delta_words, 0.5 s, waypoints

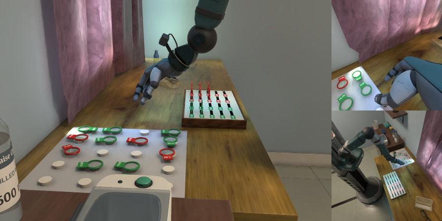R -71 255 832, -50 78 -37, -44 14 89, 23, tips 15 20 125, 15 74 125, 6 44 74. Base. Camera 354, 0 33 94, 100 0 0

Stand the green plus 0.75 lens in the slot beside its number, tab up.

R left 86 down 22 near 89 tipnear 2 ccw 9 tipright 5 open 1t500500500i500500500m500500500
